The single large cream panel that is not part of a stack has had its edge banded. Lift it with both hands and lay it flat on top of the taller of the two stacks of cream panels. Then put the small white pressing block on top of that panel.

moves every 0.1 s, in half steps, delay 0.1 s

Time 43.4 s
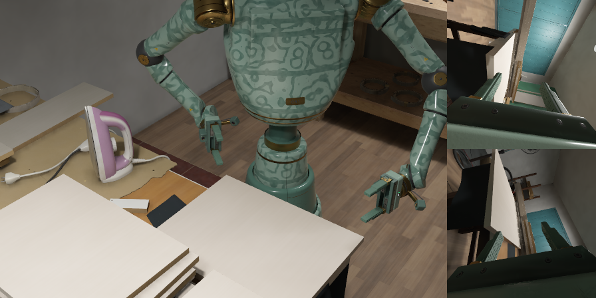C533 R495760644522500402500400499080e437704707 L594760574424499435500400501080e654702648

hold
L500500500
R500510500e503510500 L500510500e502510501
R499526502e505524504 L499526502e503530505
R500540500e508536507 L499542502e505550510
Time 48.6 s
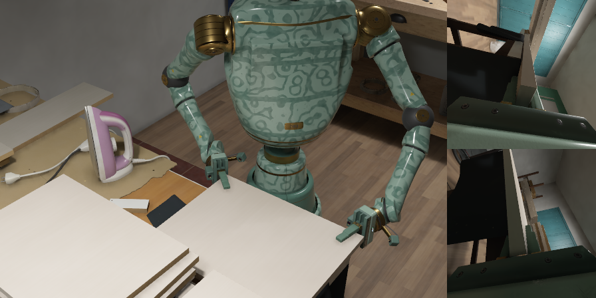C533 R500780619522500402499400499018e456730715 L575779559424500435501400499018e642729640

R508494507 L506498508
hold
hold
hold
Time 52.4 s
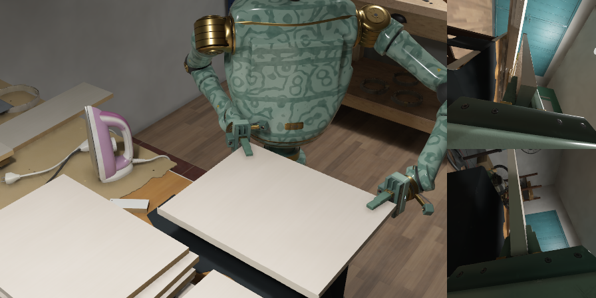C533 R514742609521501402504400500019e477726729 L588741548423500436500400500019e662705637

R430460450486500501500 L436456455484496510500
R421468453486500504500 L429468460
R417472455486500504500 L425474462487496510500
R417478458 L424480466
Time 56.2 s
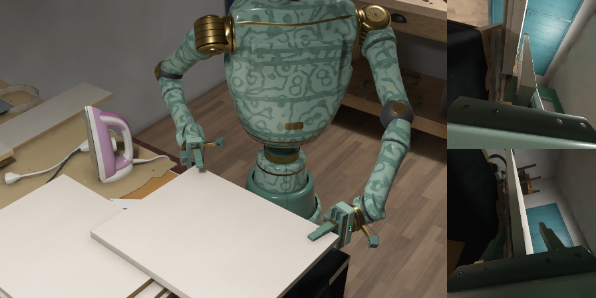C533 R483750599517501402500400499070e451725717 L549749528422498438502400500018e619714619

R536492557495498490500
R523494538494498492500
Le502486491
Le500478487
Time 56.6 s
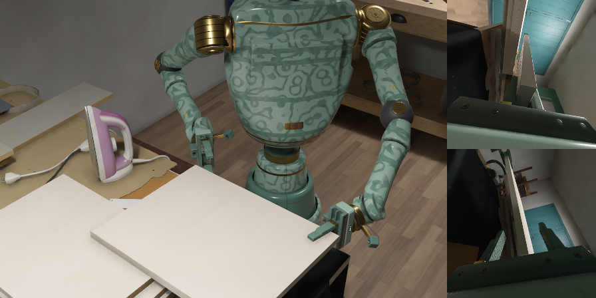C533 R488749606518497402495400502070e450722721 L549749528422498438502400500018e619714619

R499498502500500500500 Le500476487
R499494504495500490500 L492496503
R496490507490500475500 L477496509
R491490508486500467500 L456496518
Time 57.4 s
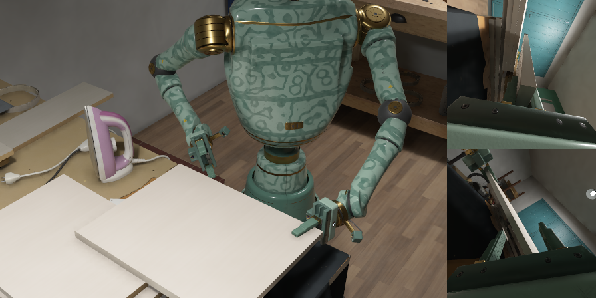C533 R486747608514481403466407513070e446722716 L538749532423499436502400500018e617713618

R479494500492504464500 L412496541
R479496500493506462500 L408496542498504496500
R480496499493506462500 L408496542
R482496500494506464500 L411496542
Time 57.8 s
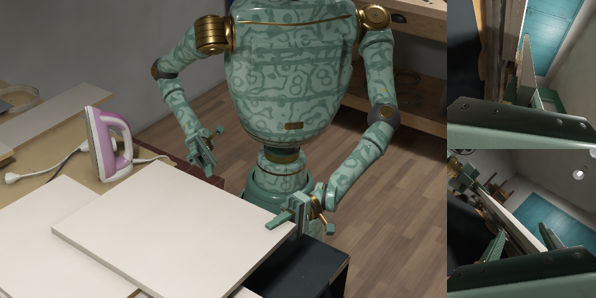C533 R481746607503472404441422521070e449725715 L520749540424499435502400500018e608718621

R482498500497508463500 L411496542
R483500498497510463500 L411496542
R481500497497510463500 L411496542497502497500
R481500497500510463500 L416496539
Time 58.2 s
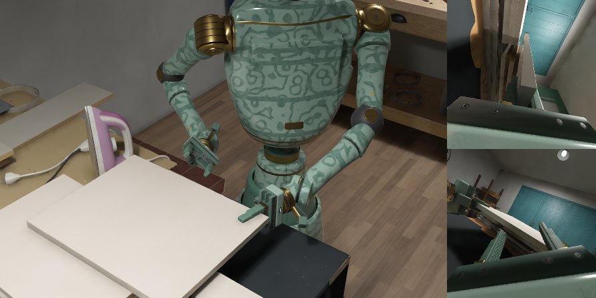C533 R477746606489471405424441527070e454728716 L503749547424499435502400499018e596722625

R481502497502510464500 L423494537
R484502497502510464500 L432494534
R486504498503510463500 L440494530
R486504498504512464500 L451494526
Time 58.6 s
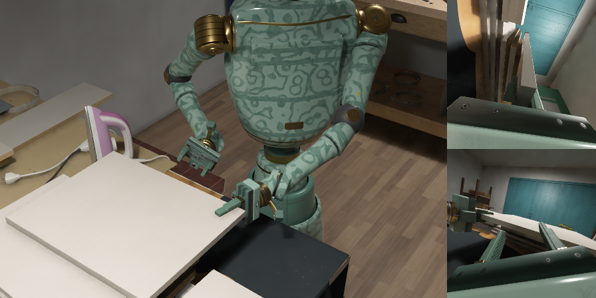C533 R474746606475477406413462532070e460730718 L490749552424499435502400499018e585722629

R487504497507514464500 L459494523
R490504497509514465500 L472494518
R489504498510514467500 L482494511
R487506497512514468500
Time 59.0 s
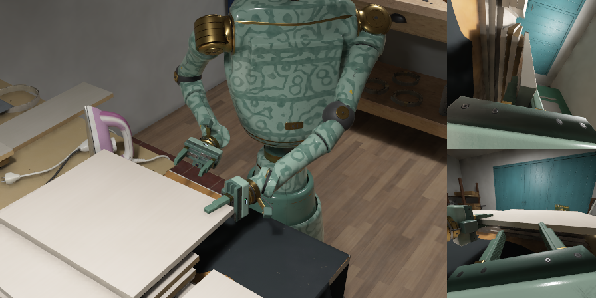C533 R471747605463488408410480538070e466732720 L485749554424499435502400499018e580721631

R487506497513516469500
R487506497515518471500
R487506497516518472500
R488506495518518473500
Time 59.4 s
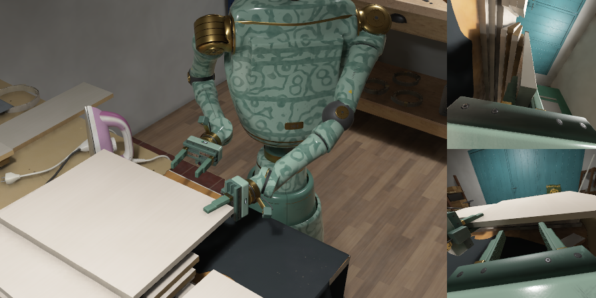C533 R468749603451509413413497549070e481734721 L485749554424499435502400499018e580721631

R488506495520518477500
R488506495520518483500
R488506495519516487500
R491504495516512490500
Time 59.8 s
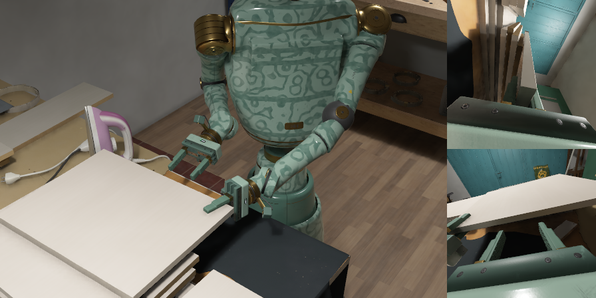C533 R466750602444525421419501558070e488737718 L485749554424499435502400499018e580721630

R493504496514508493500e507518474
R494502498508506497500e497514482
hold
hold
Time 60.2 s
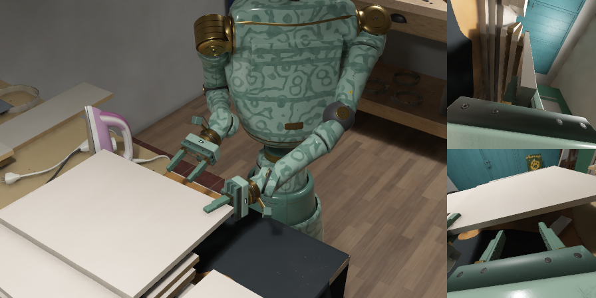C533 R465751601441534427422499563070e491741713 L485749555424499436502400499018e580722630

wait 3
R500498503
hold
hold
L500494503500500500500
hold
R500498503
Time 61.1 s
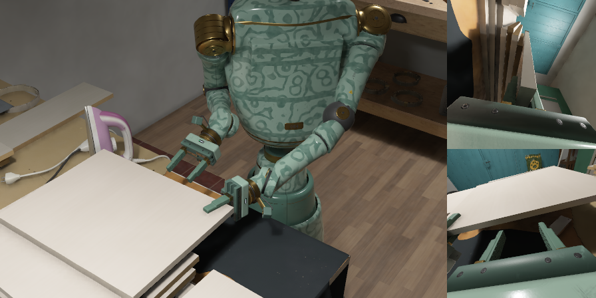C533 R465751601441534427422499563070e491741713 L485749555423499436502400499018e581722630

hold
L499494502
R502498501500500500540 L499498502500500500526
hold
hold
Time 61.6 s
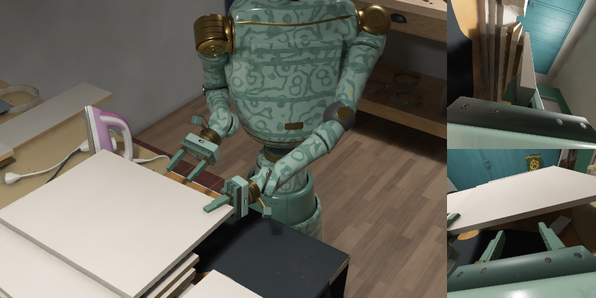C533 R465751601441534427422499563075e491741713 L485748555423499436502400499033e581722630

hold
L501502498
hold
R495498496501500498500 L503502505498500499500
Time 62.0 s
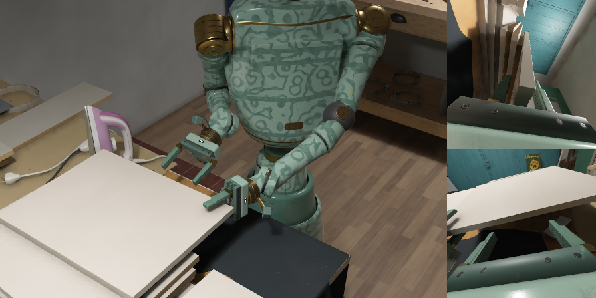C533 R465751601441534427422499563110e491741713 L485749555424499436502400499044e580721630

R487498484504500495500 L508502515497502497500
R477498472507500495500 L517502523
R470498464508500494500 L526500525
R467498461509500492500 L537500527
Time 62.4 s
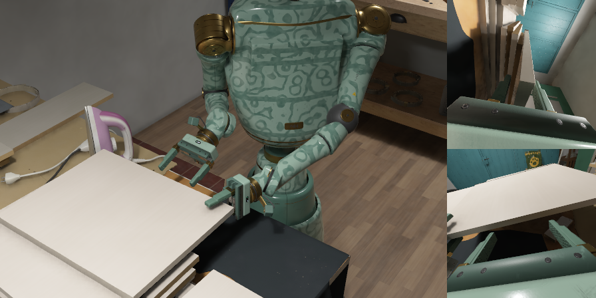C533 R461751597442538428422499563110e489745706 L487749558423500436500400500044e588727632

R466498460509500492500 L547498528500500500500
R463498457508502494500 L554498526
R461500456508504494500 L557498520
R464500462507506495500 L561498512500500500500e565524519
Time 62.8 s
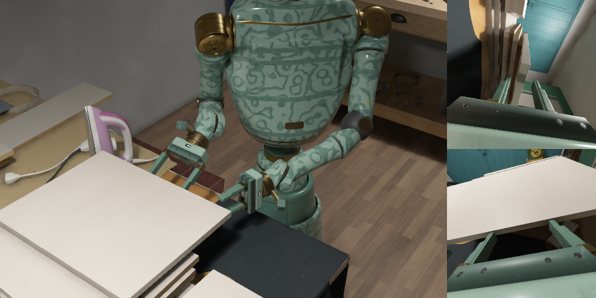C533 R457750591445545429421500561110e485748698 L496749563423499436500400500044e597734636

R471500467507504495500 L566496504e574504500
R474498472504504495500 L565494495e574486482
R475498474503502497500 L563490485500500500500e567482481
R475500474503502497500 L558488481
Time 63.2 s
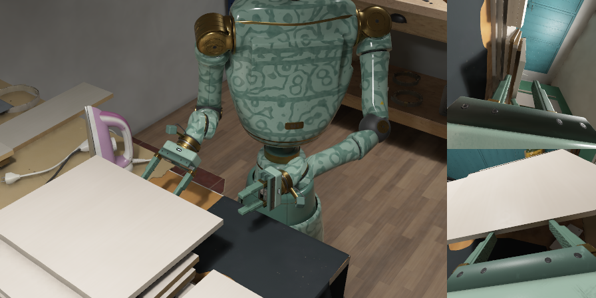C533 R452750585446550432422500562110e484751688 L510748564423499436500400501044e612736637

R477500475504502498500 L554488478
R477500475504502498500 L546490474
R477502475503502497500 L539490473
R477500475503502497500 L529490475
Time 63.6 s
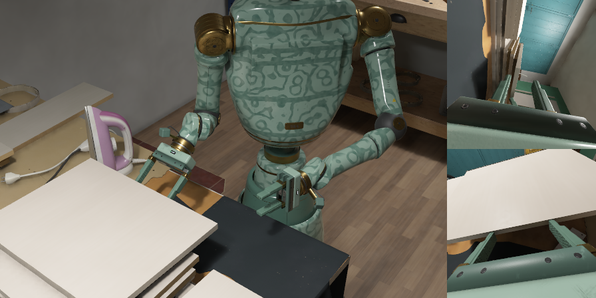C533 R449750581447554434422500562110e482752682 L521745560423499436500400501044e622733635

R476500476503502497500 L523492480
R477500475503502497500 L515496486
R478500476504502498500
R478500476505502497500
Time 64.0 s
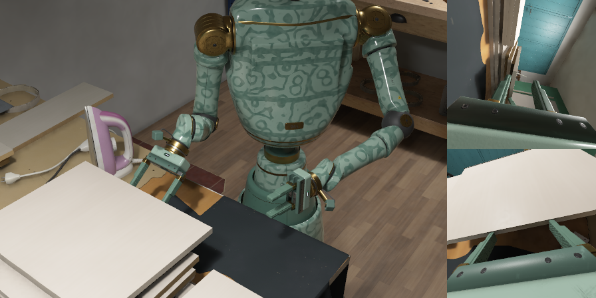C533 R445750577449557436422500562110e480752674 L527744556423499436500400501044e626730633

R477500475
R477502475503502497500
R477502475503502497500 L498500499
R478500476503502497500
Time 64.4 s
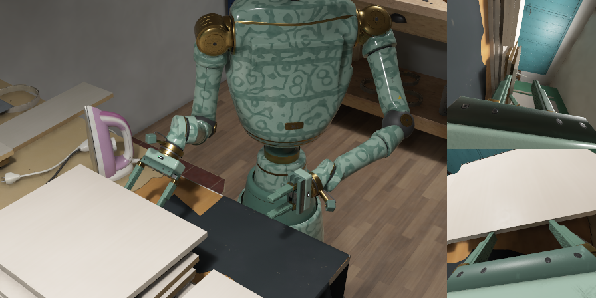C533 R442750573450561438422500562110e479752668 L527744556423499436500400501044e626730633

R477500478504502498500
R477500475504502498500
R477500475503502497500
R480502480503502497500
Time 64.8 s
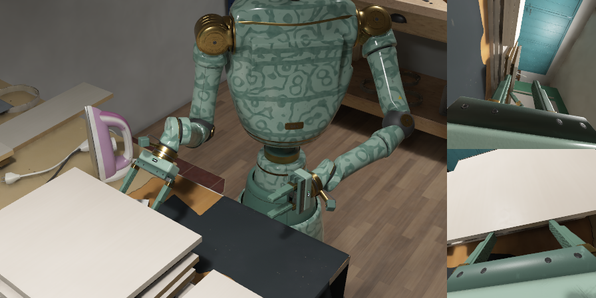C533 R439750569451563440422500562110e478752663 L527744556423499436500400501044e626730633

R486502488
R497498500
R510492513
R516492519499500502500
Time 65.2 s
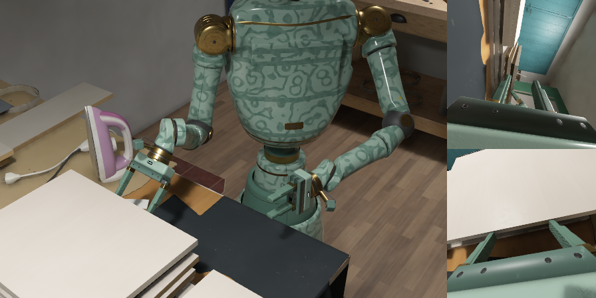C533 R437750568452565441422500563110e477751661 L526744555423499436500400501044e626730633

R510494513
R503498505
hold
hold
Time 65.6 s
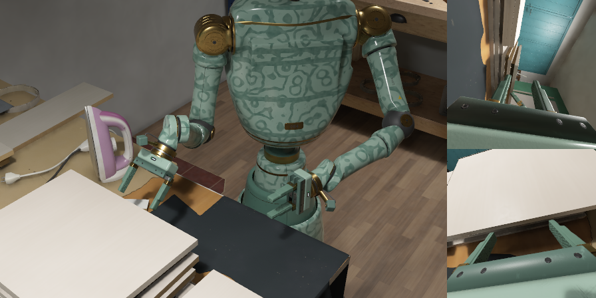C533 R439749570452564440422500563110e478752662 L527744555423499436500400501044e626730633

hold
R507498514503506497470e524502494
R513496525505510491500e540502490
R514494530508514488500e545500481
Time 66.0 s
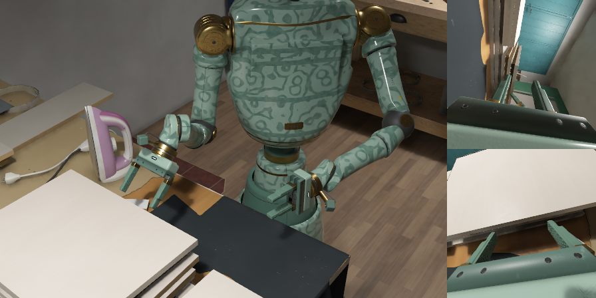C533 R440749571451566442424500565089e480752662 L526744555423499436500400501044e626730633

R506496529509516489500e543498474
R498502527510522488500
R493506526512526486500
R491510526513528488500
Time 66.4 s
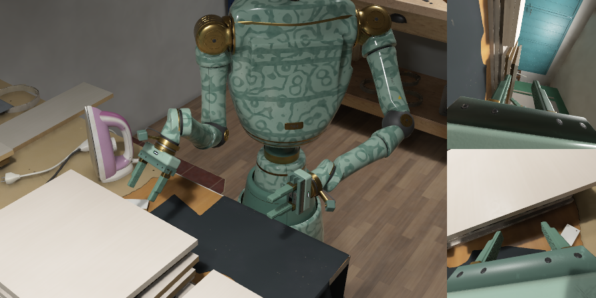C533 R440749578451575455435503576080e491751655 L526744555423499436500400501044e626730633

R488516526513532490500
R490522531512534495500
R489524538508536499500
R489522543505536504500
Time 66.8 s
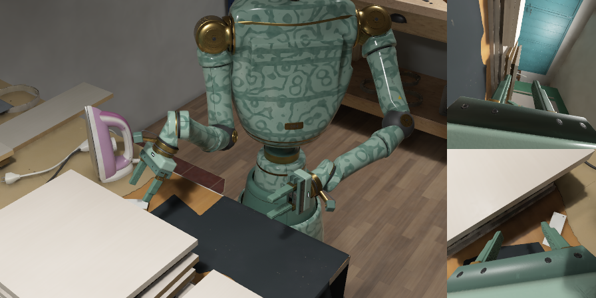C533 R438753584446580474455499589080e497750651 L526744555423499436500400501044e626730633

R487522549502536507500
R486522554499536507500e505506531
R486520556499534507500e494508537
R484518552498532506500e487508536
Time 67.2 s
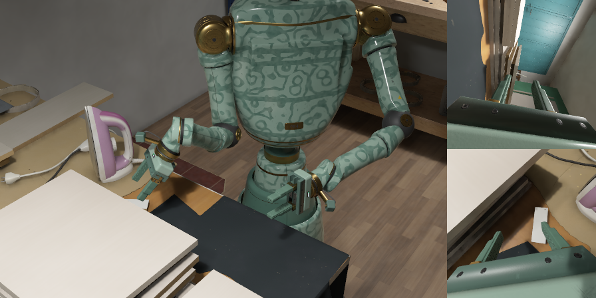C533 R436757593438578487476497597080e499750655 L526744555423499436500400501044e626730633

R484518547498530506500e487508531
R486518538496526505500e490506523
R488518529497522503500e492504519
R490518521497518503500e488502514
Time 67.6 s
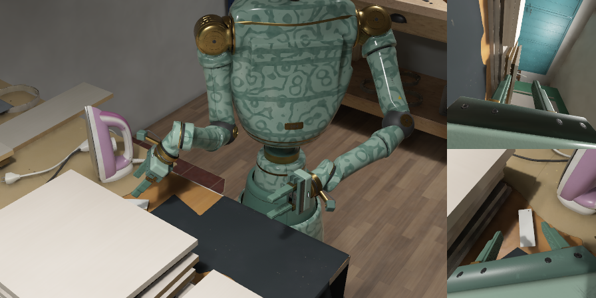C533 R432761603434575499498499600080e496752662 L527744555423499436500400501044e626730633

R492518512499512502500e489502509
R496512505499506502500
R499504502500502500500
hold
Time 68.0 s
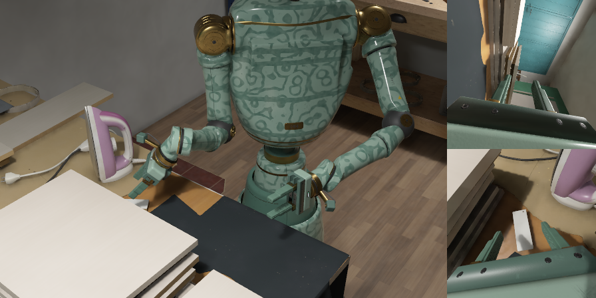C533 R431764604433574503504500600080e494752663 L526744555423499436500400501044e626730633

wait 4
R501498498
hold
hold
hold
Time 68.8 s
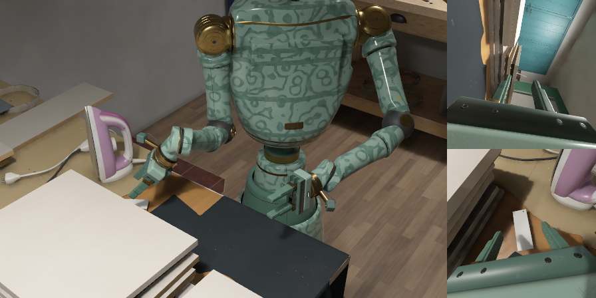C533 R431764604433574503504500600080e495752663 L526744555423499436500400501044e626730633

R492514501
R483528498
R477542499500502500500
R474544499
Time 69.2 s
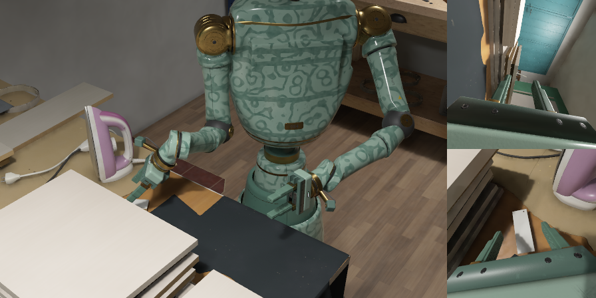C533 R429768604433574503504500600080e493752664 L526744555423499436500400501044e626730633

R477544499
R479540500
R483532501
R487524502
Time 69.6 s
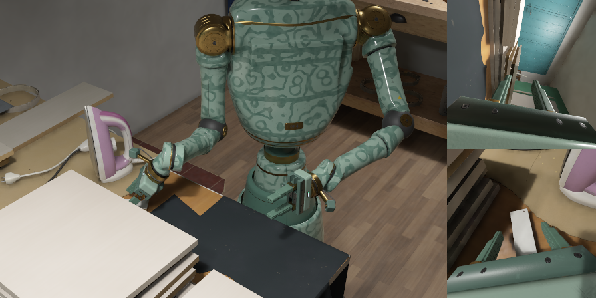C533 R424777604433574503505500600080e488753666 L526744555423499436500400501044e626730633

R494512500
hold
R500500500
hold
R500500500500500500460
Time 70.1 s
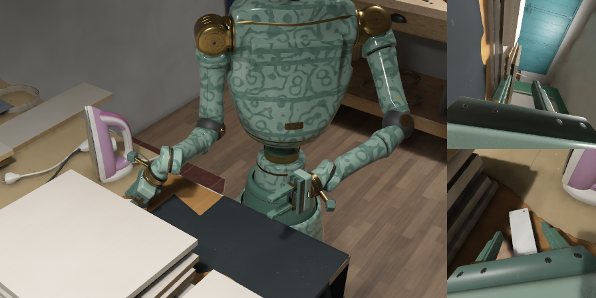C533 R423779604433574503505500600080e486753667 L527744555423499436500400501044e626730633

R502498501500500500460
R502498501500500500460
R499500502500500500460
R499500502500500500490
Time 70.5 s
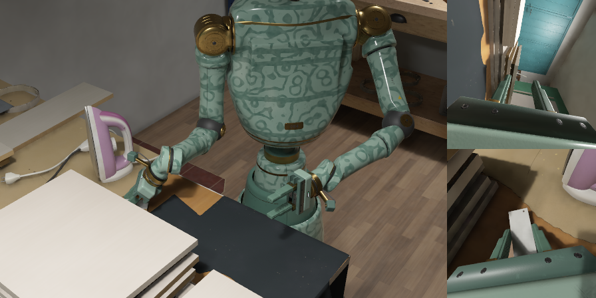C533 R423779604433574503505500600042e486753667 L527744555423499436500400501044e626730633

R500500500500500500490
R500500500500500500490
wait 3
R500496500
R500482500
R500464500
R502446501
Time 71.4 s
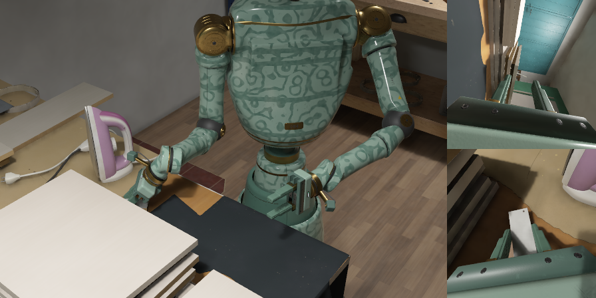C533 R423778603433574503505500600042e487753667 L526744555423499436500400501044e626730633

R502434501
R502420501500500503500
R502410501501500508500
R504398495501498511500
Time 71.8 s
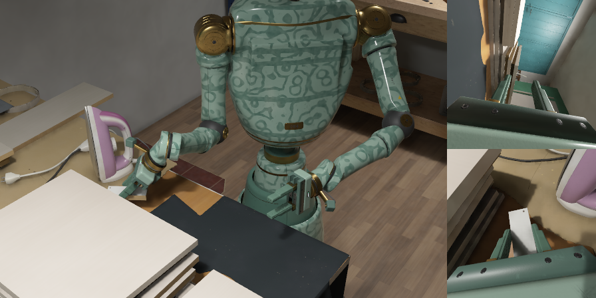C533 R423765604433574503504500600042e489752662 L526744555423499436500400501044e626730633

R505394485501494511500
R497404458502488510500
R489420430502484507500
R479444408502482504500
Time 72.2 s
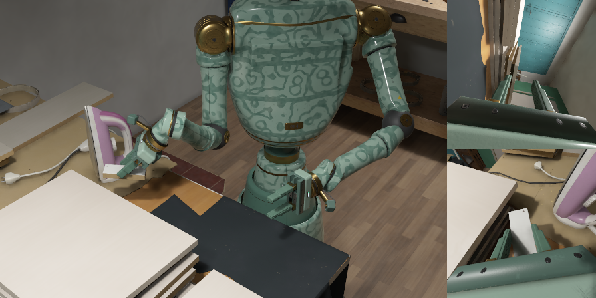C533 R424742598427568499498499600042e487749647 L527744555423499436500400501044e626730633

R474464396502480501500
R470478390500478497500
R469484389500478494500
R468486390500478494500e443456443
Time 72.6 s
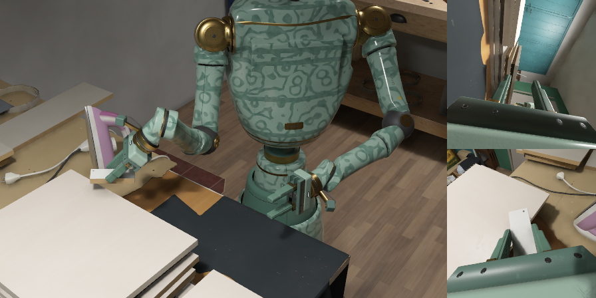C533 R419736579428568492487498599042e481743635 L526744555423499436500400501044e626730633

R469486389498476493500
R471486393498476490500
R474488401498476490500
R477506422498480493500
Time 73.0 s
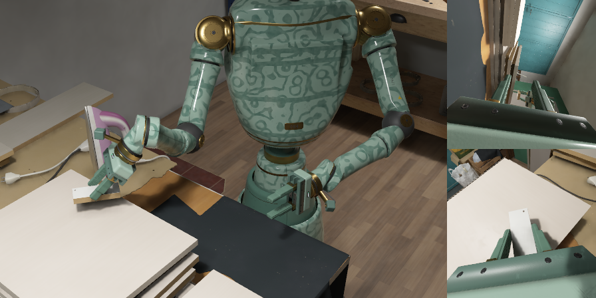C533 R412733556433572481471498596042e470733623 L526744555423499436500400501044e626730633

R480528446498484496500
R488546471
R497550492
R502544501
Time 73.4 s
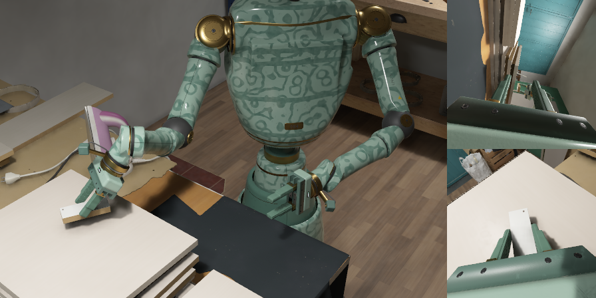C533 R408739544438574474461499592042e463728621 L526744555423499436500400501044e626730633

R502532501
R500518500
hold
hold
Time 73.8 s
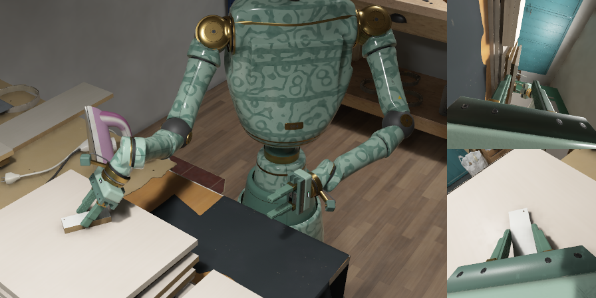C533 R408743544438574474461500592042e462729622 L527744556423499436500400501044e626730633

hold
R500500500
hold
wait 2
R500500500500500500538
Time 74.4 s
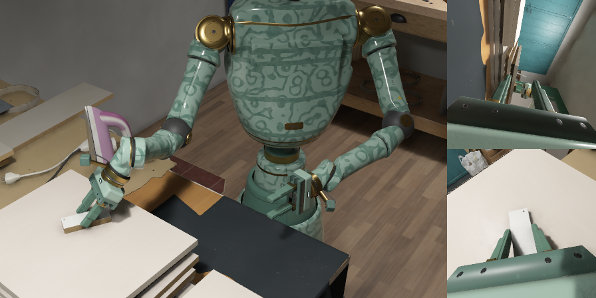C533 R408743544438574474461500592042e462729622 L526744555423499436500400501044e626730633

hold
hold
hold
hold
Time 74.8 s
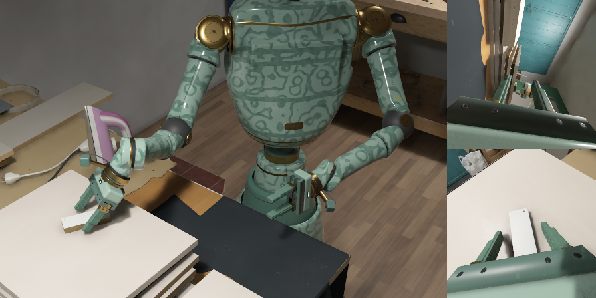C533 R408744544438574474461500592080e462729622 L526744555423499436500400501044e626730633

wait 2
R503490503
R508476507500500497500
R512458508
R516446509500500500500
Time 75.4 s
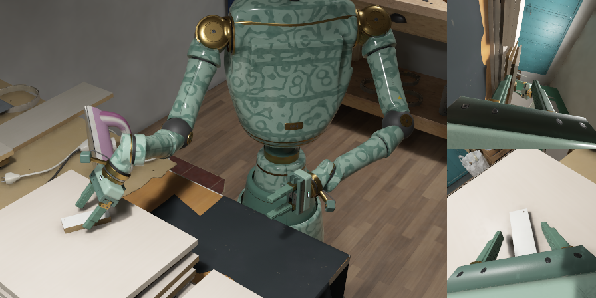C533 R409741544439575474461500592080e463729622 L526744555423499436500400501044e626730633

R522438508
R526434509
R526438512
R528448513
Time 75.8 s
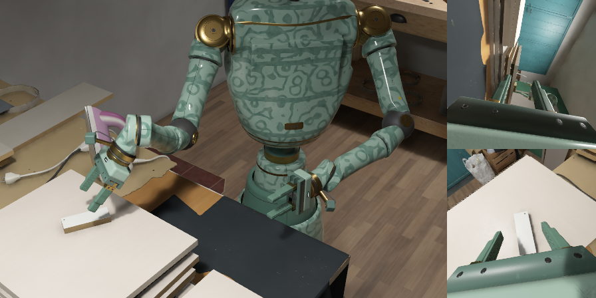C533 R414728546438574474461500592080e467727618 L526744555423499436500400501044e626730633

R526460512
R523468510
R515480507
hold
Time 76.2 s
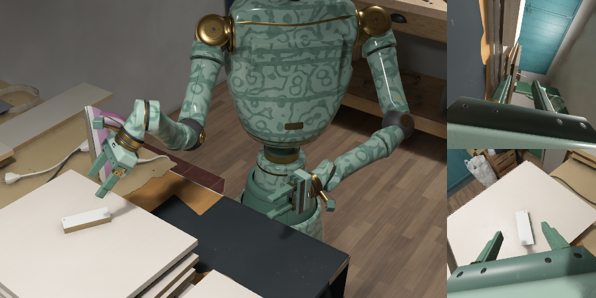C533 R419720548438574474461500592080e473725614 L526744555423499436500400501044e626730633

hold
hold
hold
hold
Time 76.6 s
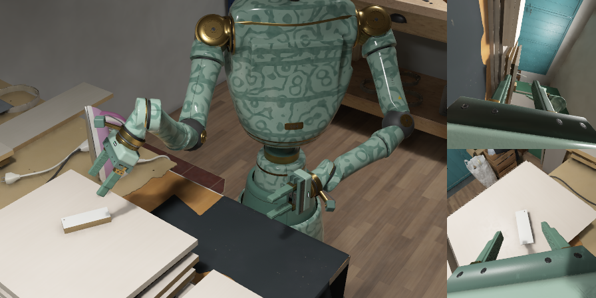C533 R419719549438574474461500592080e473725614 L526744555423499436500400501044e626730633

hold
hold
hold
hold
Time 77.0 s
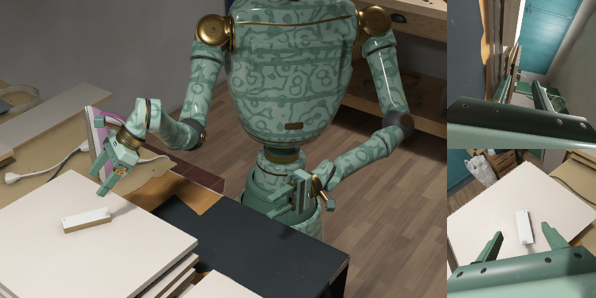C533 R419719549438574474461500592080e473725614 L526744555423499436500400501044e626730633

done
